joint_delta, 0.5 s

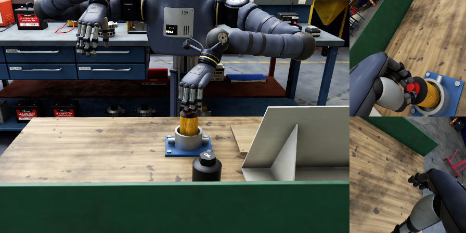R joints 91 54 -65 127 -110 97 -113, 473 -190 289, 0 0 -100, 100 0 0, 96, tips 15 -12 123, 21 106 124, 4 106 125, -13 107 122, -28 104 102. L joints 70 47 -72 114 54 -65 40, 548 121 142, 6 -3 -100, -89 46 -7, 14, tips 14 -31 124, 21 -59 126, 3 -60 127, -13 -52 122, -27 -54 109. Torso joints 724. Camera 1455 266 551, -88 -18 -43, -21 98 1

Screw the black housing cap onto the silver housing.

R499500500499499499499500 L538484520449549474465543t501524501i500475500m501475499r500467500l501473501
